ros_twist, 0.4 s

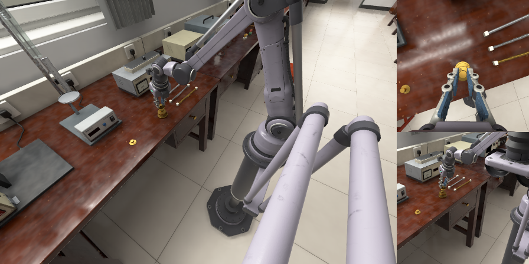R 514 6 91, 34 -12 -93, -35 -94 0, 18. Camera 41 415 582, 34 -55 -77, -85 -53 0

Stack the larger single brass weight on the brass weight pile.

twist: {linear: {x: 0.006, y: -0.007, z: -0.038}, angular: {x: 0.00, y: 0.00, z: 0.00}}
gripper: {position: 0.000}
